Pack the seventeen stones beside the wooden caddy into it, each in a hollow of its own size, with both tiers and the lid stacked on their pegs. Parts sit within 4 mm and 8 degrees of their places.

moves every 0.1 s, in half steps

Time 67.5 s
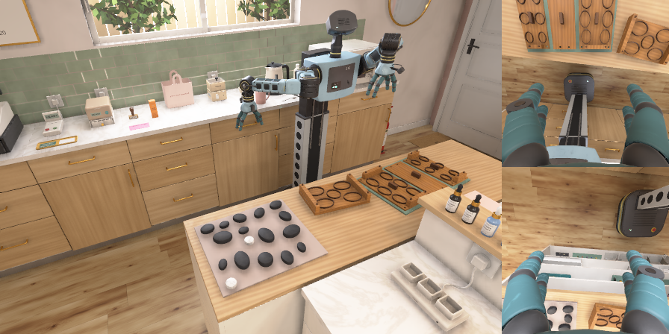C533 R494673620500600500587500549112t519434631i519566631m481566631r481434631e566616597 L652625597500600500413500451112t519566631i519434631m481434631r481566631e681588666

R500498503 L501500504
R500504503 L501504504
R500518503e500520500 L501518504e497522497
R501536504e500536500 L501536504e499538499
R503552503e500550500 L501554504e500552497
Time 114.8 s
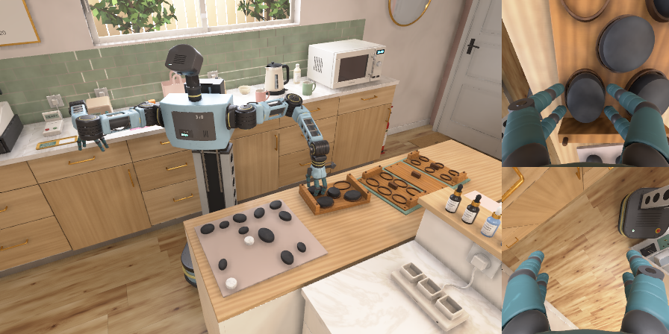C533 R287687597500600500599500485112t519434631i519566631m481566631r481434631e330630534 L572721538500600499528500404058t519537631i519463631m481463631r481537631e548642607

L500484500
L499464499t500501500i500499500m500499500r500501500
L491438492500504500500
L480424480500510500500e501488499
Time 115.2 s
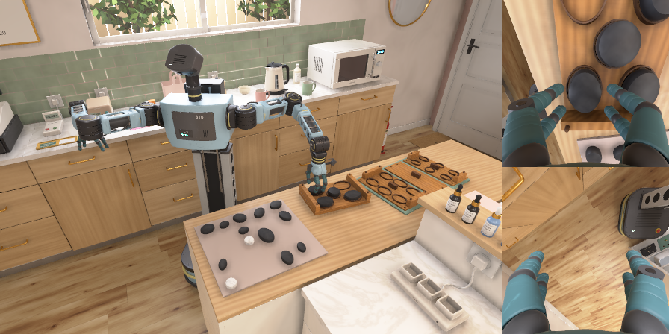C533 R287687597500600500599500485112t519434631i519566631m481566631r481434631e330630534 L571715537500600499527499404059t519538631i519462631m481462631r481538631e547641607

L454436452500524500500e514492480
L429460424500540500500e529500453
L403482399501552501500e545502420
L392496385501558501500e550506395
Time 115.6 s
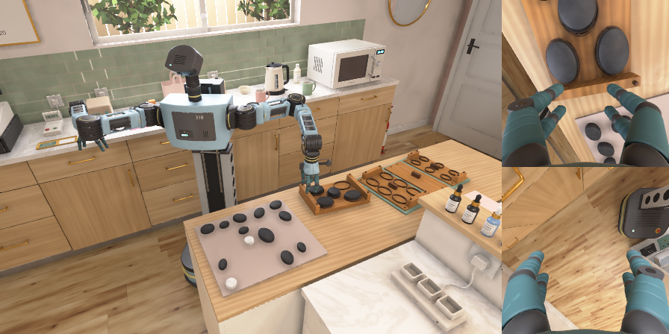C533 R287687597500600500599500485112t519434631i519566631m481566631r481434631e330631534 L559708524500600500504500400059t519538631i519462631m481462631r481538631e551640601

L385504381500560500500e547508375
L383510379499562501500
L382514378499562501500
L382518378499562501500
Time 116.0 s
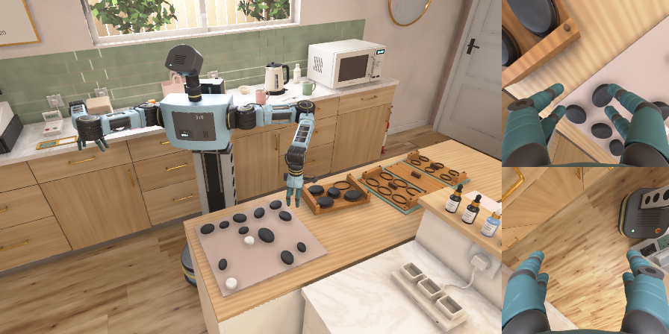C533 R287687597500600500599500485112t519434631i519566631m481566631r481434631e330631534 L539710502500600501468501405059t519538631i519462631m481462631r481538631e559641578

L383522379499560501500
L385522381497560500500
L389522385496558501500
L395518393496556501500
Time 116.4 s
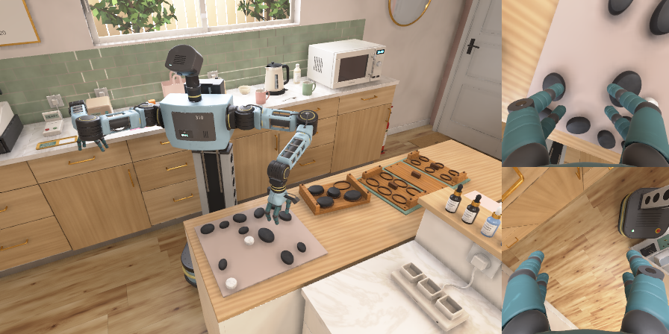C533 R287687597500600500599500485112t519434631i519566631m481566631r481434631e330631534 L520714482500600501437501422059t519538631i519462631m481462631r481538631e558641549

L412516410496546501500
L432512433497536500500
L457508458497522500500e471498446
L479504476497512500500
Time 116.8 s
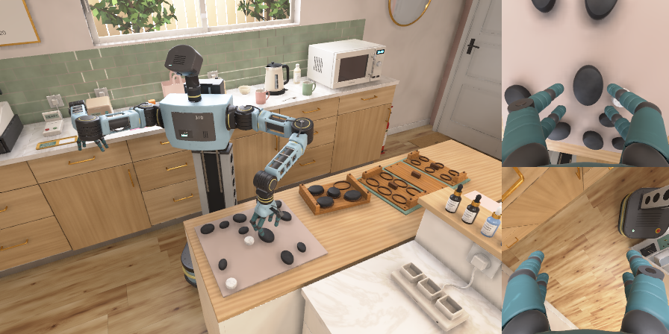C533 R287687597500600500599500485112t519434631i519566631m481566631r481434631e330631534 L509716470500600501423501437059t519538631i519462631m481462631r481538631e551642533

hold
L499500499499502501500
L501500501
hold
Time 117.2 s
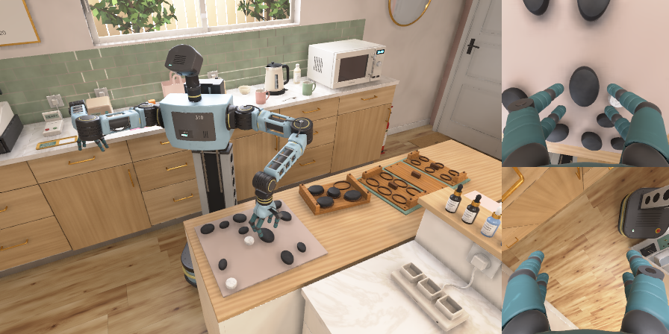C533 R287687597500600500599500485112t519434631i519566631m481566631r481434631e330631534 L509716469500600500422500438059t519538631i519462631m481462631r481538631e550642531

hold
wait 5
L503510503
L506522503
L507536501
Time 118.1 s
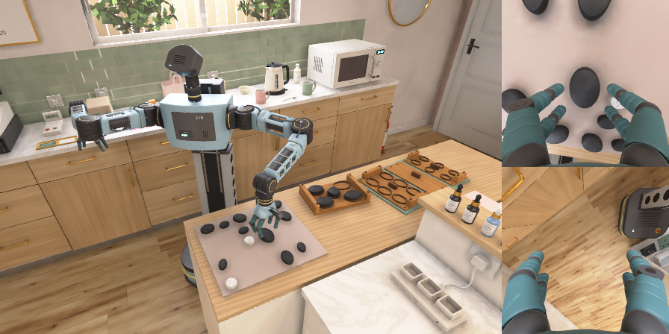C533 R287687597500600500599500485112t519434631i519566631m481566631r481434631e330631534 L509717469500600500422500438059t519538631i519462631m481462631r481538631e550642531

L506544500
L503540500
L500528500
L500514503
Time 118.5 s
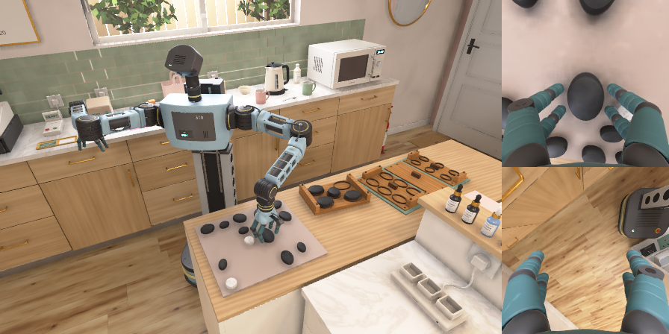C533 R287687597500600500599500485112t519434631i519566631m481566631r481434631e330631534 L510724469500600500422500438059t519538631i519462631m481462631r481538631e549644530

Lt500494500i500506500m500506500r500494500
Lt500498500i500502500m500502500r500498500
L501498501t500493500i500510499m500510499r500490499
Li500505500m500505500r500495500
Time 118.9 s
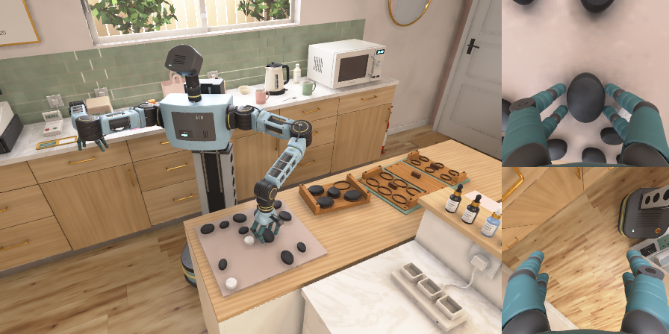C533 R287687597500600500599500485112t519434631i519566631m481566631r481434631e330631534 L510725469500600500422500438051t519534631i519466631m481466631r481534631e549644530

Li500505500m500505500r500495500
Li500505500m500505500r500495500
L501496501t500491498i500515497m500514497r500486497
L501482501t500486497i500523494m500523494r500477494
L503466503t500485496i500524493m500523493r500476493
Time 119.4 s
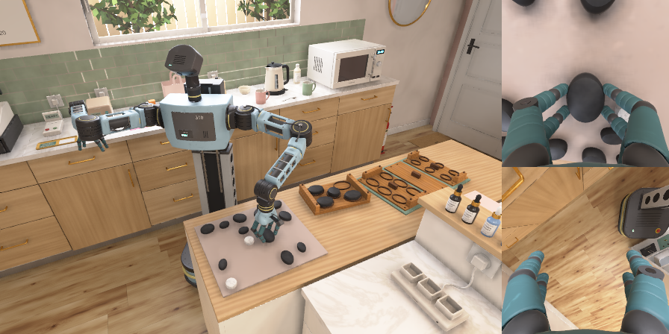C533 R287687597500600500599500485112t519434631i519566631m481566631r481434631e330631534 L510724469500600500422500438045t519531631i519470631m481470631r481531631e549644530

L510444510500496500500
L523430522500492500500
L553438543500480500500
L583456567500472500500t499486497
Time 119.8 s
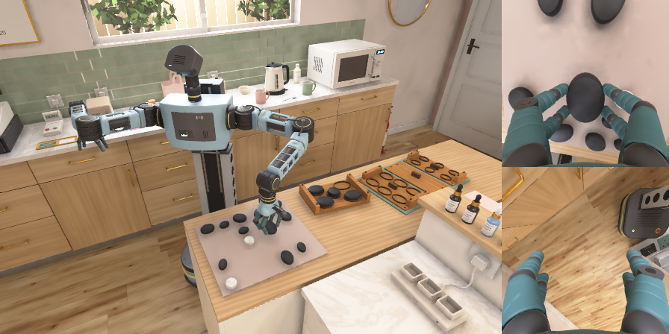C533 R287687597500600500599500485112t519434631i519566631m481566631r481434631e330631534 L513714472500600500425500434044t519530630i519470631m481470631r481530631e553642536

L610470588500462500500
L624476599500458500500
L629478605501454499500e528498645
L631480606503454500500e512506641
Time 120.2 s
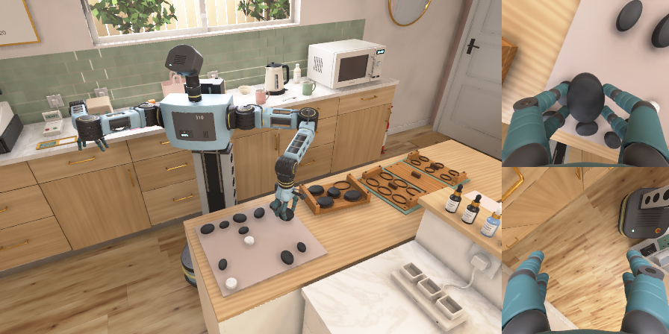C533 R287687597500600500599500485112t519434631i519566631m481566631r481434631e330631534 L533710488500600499442499418044t519530630i519470631m481470631r481530631e560641559

L631482606503454500500
L631484606503454500500
L632490608501454499500
L632494608501454499500e475502608
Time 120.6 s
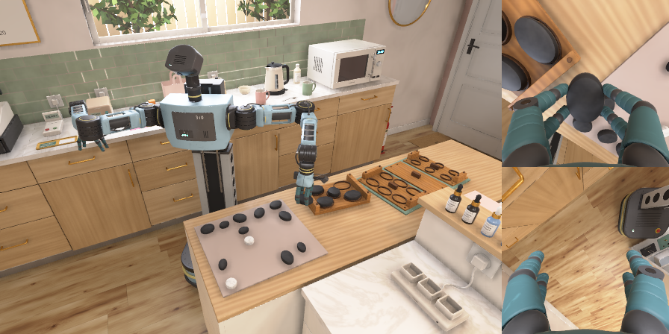C533 R287687597500600500599500485112t519434631i519566631m481566631r481434631e330631534 L555707506499600499466499406044t519530630i519470631m481470631r481530631e559641582

L632496608501454499500
L632498608503454500500
L634498609501454499500e474498564
L634500609501454499500e478504548
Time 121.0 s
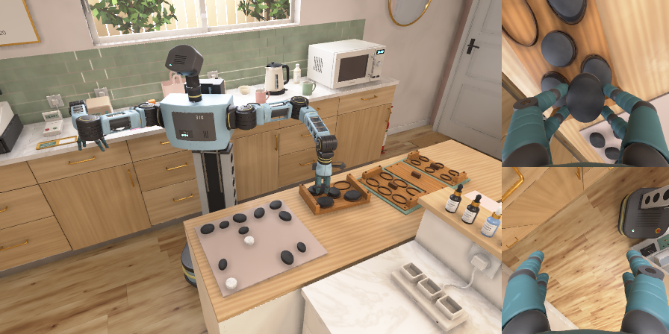C533 R287687597500600500599500485112t519434631i519566631m481566631r481434631e330631534 L577707524499600499492499400044t519530630i519470631m481470631r481530631e554641596

L632500608501454499500
L627500602501454499500
L611506592501460499500
L591516576501468499500
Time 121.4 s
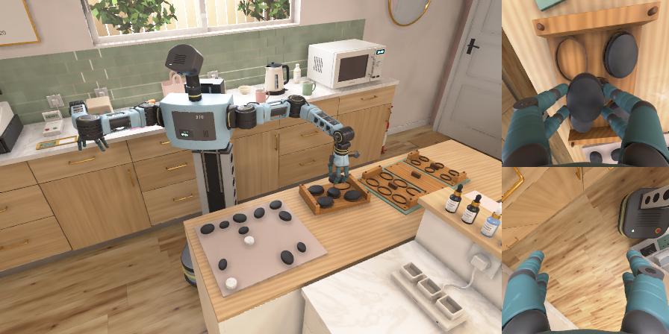C533 R287687597500600500599500485112t519434631i519566631m481566631r481434631e330630534 L598708541499600499519500402044t519530630i519470631m481470631r481530631e551642601

L561532552500478497500e503516494
L534542528
L513538513
L504524504
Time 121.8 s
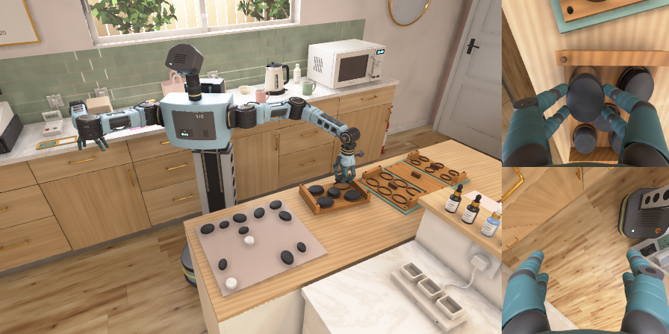C533 R287687597500600500599500485112t519434631i519566631m481566631r481434631e330630534 L606714548499600499528499404044t519530630i519470631m481470631r481530631e552644600

L501510501501500499500
hold
hold
L499498501
hold
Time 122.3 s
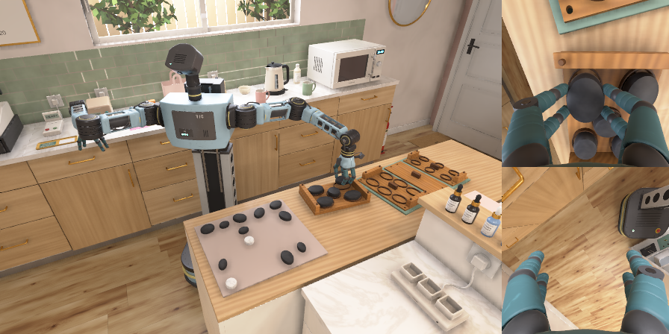C533 R287687597500600500599500485112t519434631i519566631m481566631r481434631e330630534 L606716548500600500528500404044t519530630i519470631m481470631r481530631e552644599

hold
hold
hold
L497496500
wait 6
L497508500
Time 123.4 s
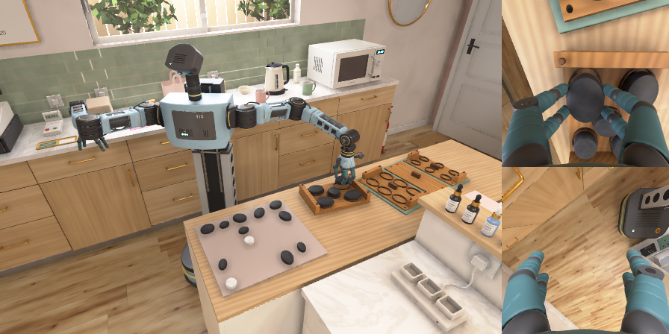C533 R287687597500600500599500485112t519434631i519566631m481566631r481434631e330630534 L606715548500600500528500404044t519530630i519470631m481470631r481530631e552644600

L497518500
L497524500500502500500
L497524503
L499520501
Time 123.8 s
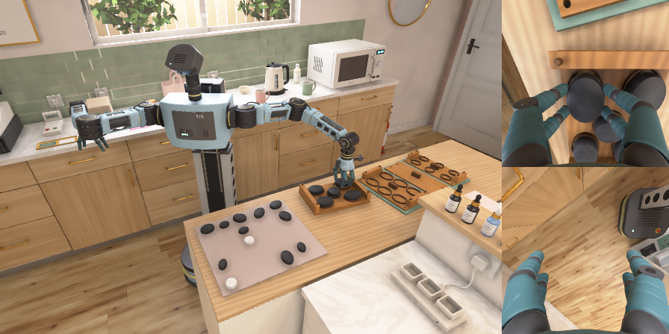C533 R287687597500600500599500485112t519434631i519566631m481566631r481434631e330630534 L606719548500600500527500404044t519530630i519470631m481470631r481530631e552645599

L499514501
hold
L499502501t500490499i500518496m500518496r500483496
Lt500497500i500506499m500506499r500494499
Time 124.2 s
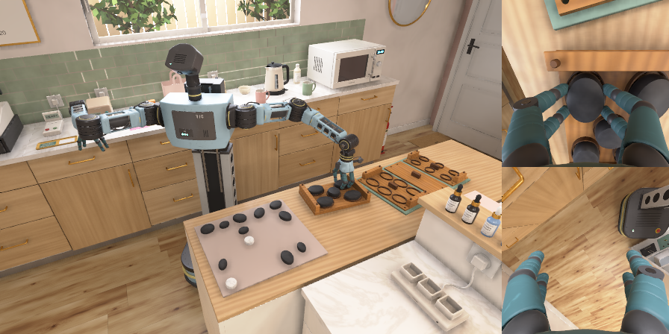C533 R287687597500600500599500485112t519434631i519566631m481566631r481434631e330630534 L606721548500600500527500404044t519530631i519470631m481470631r481530631e552646598

Lt500501500i500499500m500499500r500501500
Lt500503500i500497500m500497500r500503500
Lt500504500i500495500m500495500r500504500
Lt500505500i500494500m500494500r500505500
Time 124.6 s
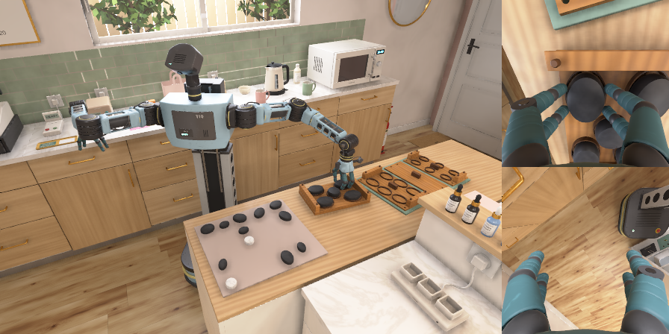C533 R287687597500600500599500485112t519434631i519566631m481566631r481434631e330630534 L606721548500600500527500404053t519535631i519466631m481466631r481534631e552646599

hold
Lt500502500i500498500r500502500
Lm500499500
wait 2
L500486500
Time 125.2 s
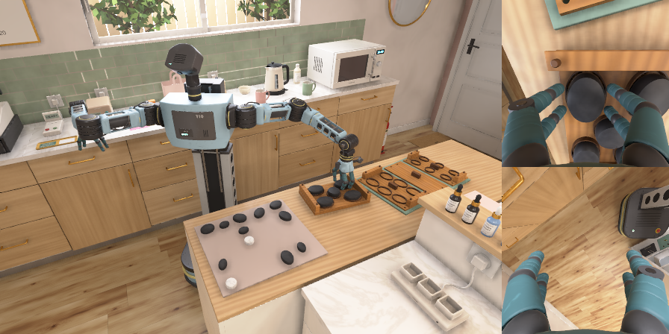C533 R287687597500600500599500485112t519434631i519566631m481566631r481434631e330630534 L606721548500600500527500404058t519537631i519463631m481463631r481537631e552646599

L500470500500502500500t500494500i500506500m500506500r500494500
L500448497500508500500t500488500i500512500m500512500r500488500
L501436493500516500500t500488500i500512500m500512500r500488500e500486503
L504440482500530500500t500498500i500503500m500503500r500496500e506490491
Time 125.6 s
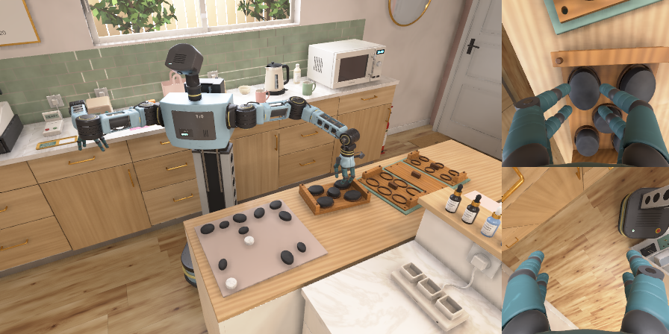C533 R287687597500600500599500485112t519434631i519566631m481566631r481434631e330630534 L606713547500600500522500402037t519526631i519473631m481473631r481527631e552643599

L508454472500544500500t500493499i500511498m500511498r500489498e508492483
L511472463500556500500t500498499i500503499m500504499r500496499e513492473
L512484459500564500500t500492498i500511497m500511497r500489497e515498465
L512490459500568500500t500499500i500502500m500502500r500498500e517502460
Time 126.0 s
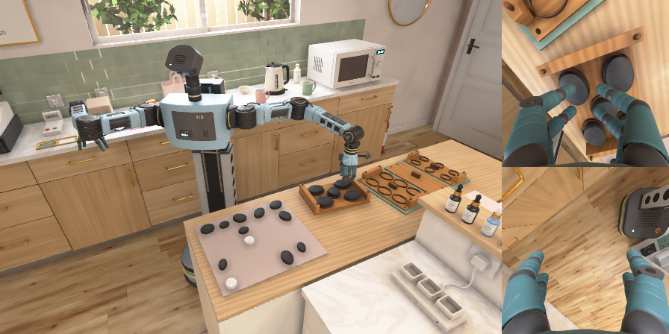C533 R287687597500600500599500485112t519434631i519566631m481566631r481434631e330631534 L608708541499600500489500401024t519521630i519481629m481481629r481519629e554642595

L514492457500568500500t500494499i500509498m500509498r500491498
L514494457500570497500t500502502i500496502m500495502r500505502
L512494456500570497500i500495502
L511494457499570499500
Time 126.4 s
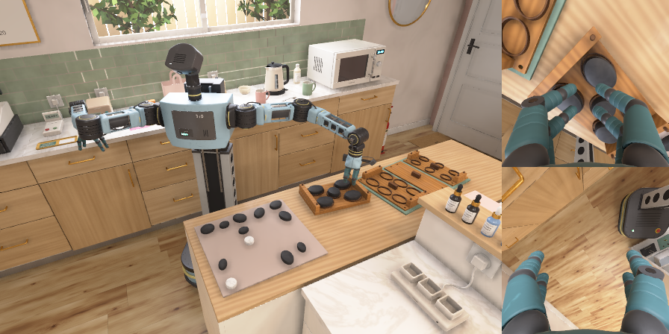C533 R287687597500600500599500485112t519434631i519566631m481566631r481434631e330630534 L610707534500600500449500414027t519522631i519479631m481479631r481521631e557642588

L511494457500568500500
L512496462500564500500e508504460
L512496465499558499500
L508496472499548499500
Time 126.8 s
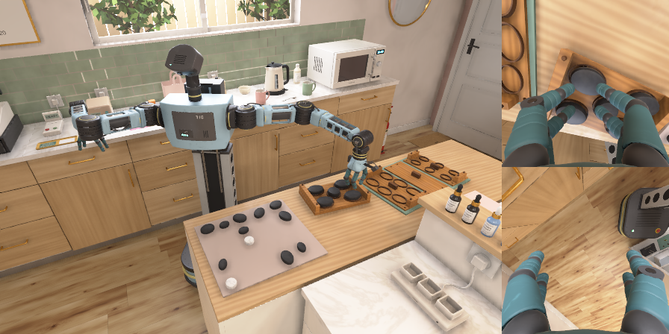C533 R287687597500600500599500485112t519434631i519566631m481566631r481434631e330631534 L613706527500600500421500438029t519523631i519478631m481477631r481523631e559642581

L506496480499536499500
L503496489500522500500
L501498496500512500500
L500498497
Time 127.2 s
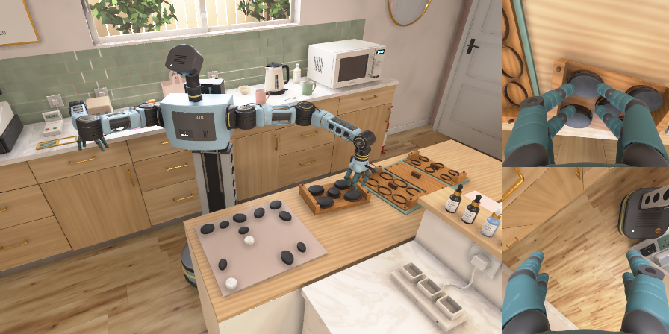C533 R287687597500600500599500485112t519434631i519566631m481566631r481434631e330631534 L613706525500600500414500449029t519523631i519478631m481477631r481523631e559642578

hold
hold
hold
B500501500
B497506500
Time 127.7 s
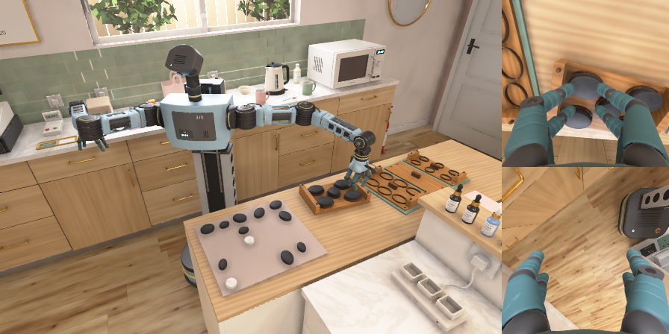C533 R287687597500600500599500485112t519434631i519566631m481566631r481434631e330631534 L613706524500600500414500450029t519523631i519478631m481477631r481523631e560642577

B491516500
B484528500
B478539500
B473547500
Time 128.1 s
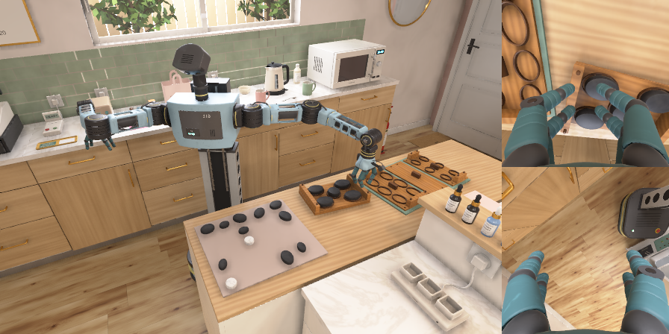C533 R298687601501600500599499485112t519434631i519566631m481566631r481434631e341631538 L624705529500600500414500450029t519523631i519478631m481477631r481523631e571642582

B470553500
B469555500
B470554500
B472550499
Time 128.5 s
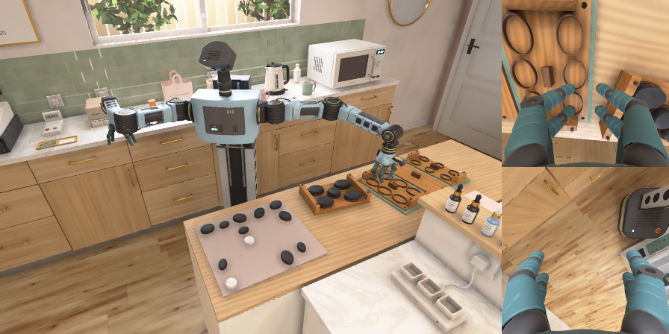C533 R324686611500600500599500485112t519434631i519566631m481566631r481434631e366631548 L650706538500600500414500450029t519523631i519478631m481477631r481523631e596642591

B475545499
B479537500
B485526500
B492514500
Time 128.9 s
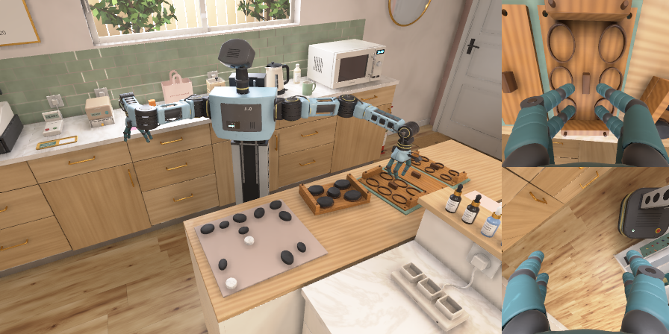C533 R342686618500600500599500485112t519434631i519566631m481566631r481434631e383631555 L668707545499600500414499450029t519523631i519478631m481477631r481523631e613642598

hold
hold
hold
hold
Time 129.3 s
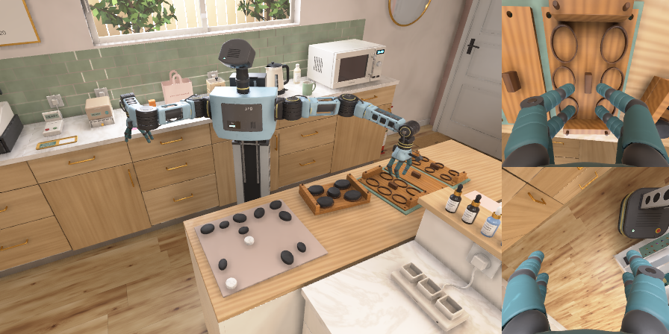C533 R341687617500600500599500485112t519434631i519566631m481566631r481434631e384631555 L668706544500600500414500450029t519523631i519478631m481477631r481523631e614642598

hold
hold
hold
hold
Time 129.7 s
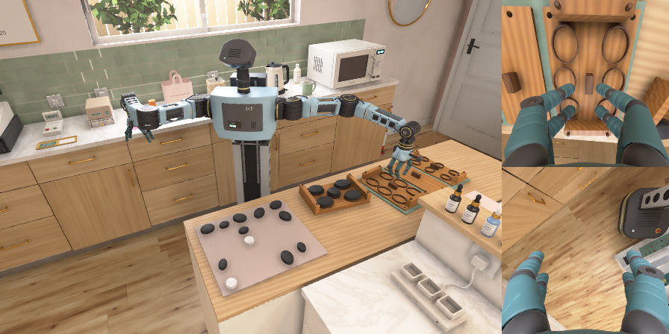C533 R342686618500600500599500485112t519434631i519566631m481566631r481434631e385631555 L668706545500600500414500450029t519523631i519478631m481477631r481523631e614642598

hold
hold
hold
hold
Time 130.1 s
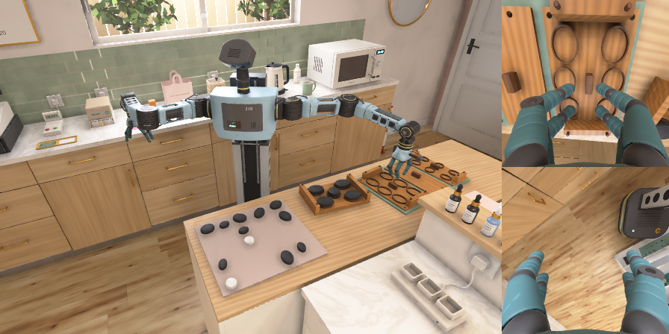C533 R342687618500600500599500485112t519434631i519566631m481566631r481434631e385631555 L668706545500600500414500450029t519523631i519478631m481477631r481523631e614642598

L496510501
L494522500
L490544499500502500500
L487562499
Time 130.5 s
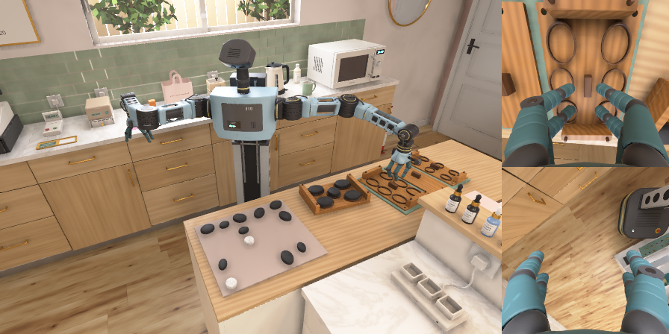C533 R342687618500600500599500485112t519434631i519566631m481566631r481434631e385631555 L667711544500600500413500450029t519523632i519478631m481477631r481523631e614642598

L489566500
L493560501
L497544500
L499528501
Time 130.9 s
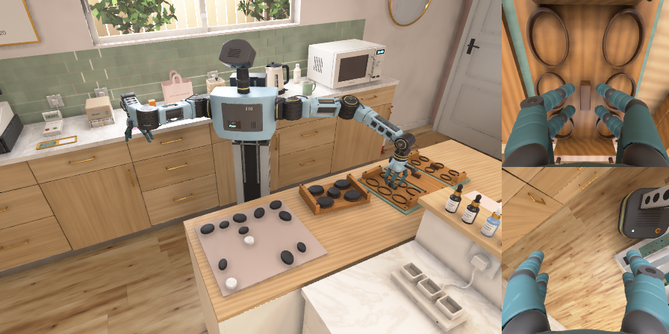C533 R342687618500600500599500485112t519434631i519566631m481566631r481434631e385631555 L666721544500600500413500450029t519523632i519478631m481477631r481523631e614643596

L499514501
hold
hold
Lt500494500i500505500m500505500r500495500
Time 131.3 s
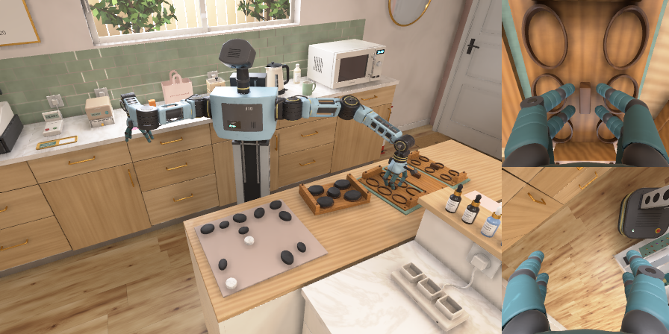C533 R342687618500600500599500485112t519434631i519566631m481566631r481434631e385631555 L666722544500600500413500450029t519522632i519478631m481477631r481523631e615644595

hold
Lt500494500i500505500m500505500r500495500
Lt500494500i500505500m500505500r500495500
Lt500494500i500505500m500505500r500495500
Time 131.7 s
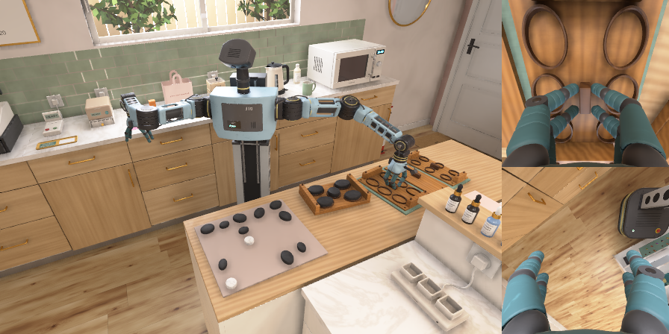C533 R342687618500600500599500485112t519434631i519566631m481566631r481434631e385631555 L666722544500600500413500450015t519514632i519484631m481483631r481516631e615644595

Lt500495500i500505500m500505500r500495500
Lt500499499i500501500m500502500r500495500
Lt500490495i500512495m500512495r500489495
Lt500483492i500523489m500523489r500479489
Lt500479490i500529484m500528485r500473485
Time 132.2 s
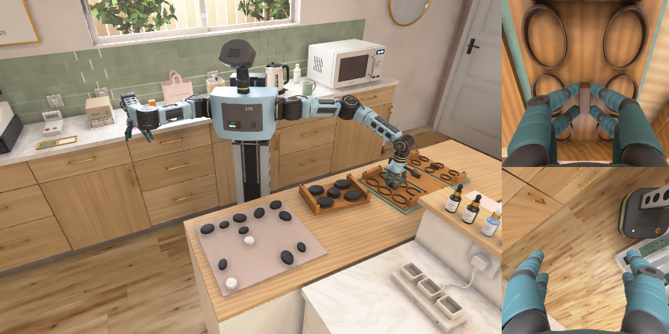C533 R342687617500600500599500485112t519434631i519566631m481566631r481434631e385631555 L666722544500600500413500451010t519512631i519486631m481486631r481512631e615644595

L500496503t500478489i500530482m500530483r500472483
L500482503i500531482r500471483
L500464503m500530482
L497434503500496500500e499496518
L494406503500492500500e497492525
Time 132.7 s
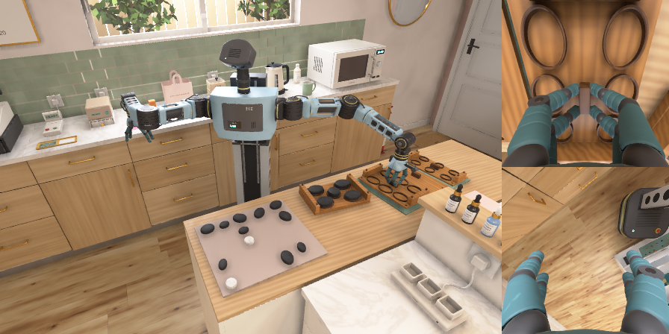C533 R342686617500600500599500485112t519434631i519566631m481566631r481434631e385631555 L666718544500600500413500450010t519512631i519486631m481486631r481512631e614643597

L492402506500480500500
L489416511500468500500
L487442513500458500500
L487466513500454500500
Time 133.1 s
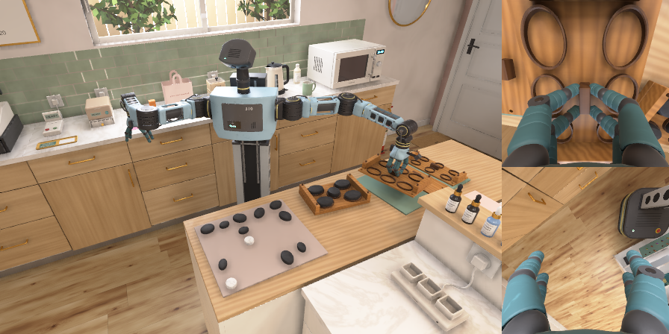C533 R342687617500600500599500485112t519434631i519566631m481566631r481434631e385631555 L665704545500600500422500437010t519512631i519486631m481486631r481512631e614641602

L486482514500454500500
L486490514500454500500
L486494514500454500500e494502520
L486494514500454500500e496508516
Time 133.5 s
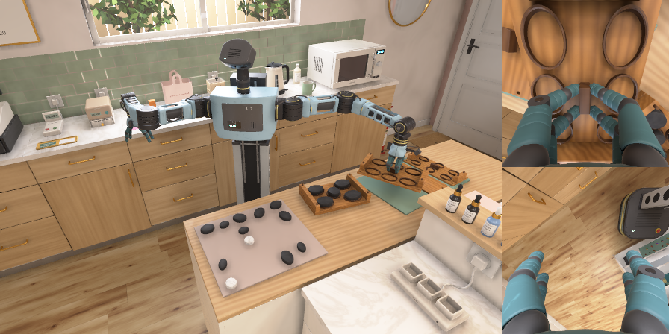C533 R342687617500600500599500485112t519434631i519566631m481566631r481434631e385631555 L663702547500600500442500418010t519512631i519486631m481486631r481512631e613640605

L486494514500454500500e494506520
L486494514500452500500
L486496514500452500500
L486496514499454501500
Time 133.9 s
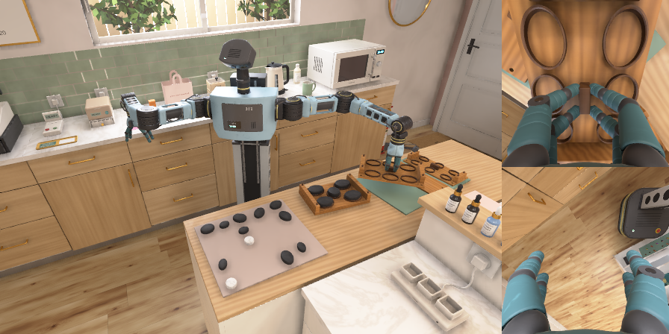C533 R342687618500600500599500485112t519434631i519566631m481566631r481434631e385631555 L661702549500600500467500405010t519512631i519486631m481486631r481512631e612641608

L486496514499454501500
L486494514500454500500
L486494514500454500500
L486494514500454500500e493506516
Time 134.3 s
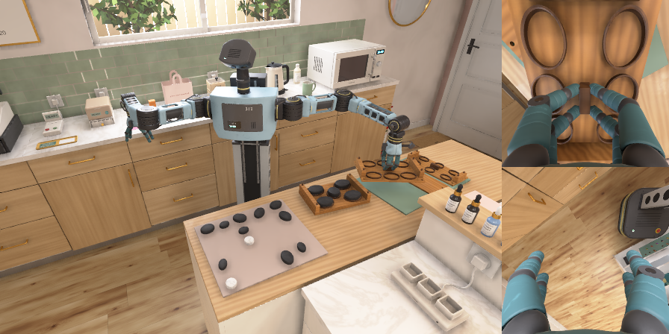C533 R342687618500600500599500485112t519434631i519566631m481566631r481434631e385631555 L659702552500600500495500400010t519512631i519486631m481486631r481512631e611640611

L486494514500456500500e493506518
L486494514501456501500
L489496511501464501500
L490496510500472500500
